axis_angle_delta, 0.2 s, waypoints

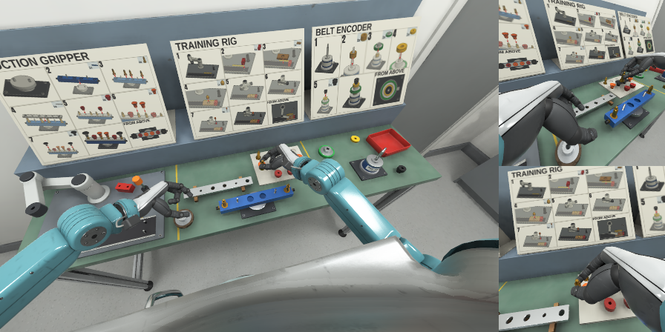R 458 -155 110, 30 67 -67, 91 -40 1, 1, tips 15 34 124, 16 56 125, 7 44 66. L 370 98 112, -15 -65 -74, -98 22 0, 27, tips 15 -18 124, 16 -76 125, 6 -43 75. Base. Head -14 54. Camera 106 -18 615, 56 -14 -81, -25 -97 0

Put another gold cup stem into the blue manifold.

right position: -4.2 3.1 0.0; rotation: 0.20 0.12 0.97 3.1; gripper: 0.0; thumb: 0.0 0.6 -0.2; index: 0.1 -0.6 -0.2; middle: 0.0 0.0 0.0
left position: 0.0 0.0 0.0; gripper: 2.7; thumb: 0.0 0.0 0.0; index: 0.0 0.0 0.0; middle: 0.0 -0.1 0.0
base: 0.0 0.0 0.0
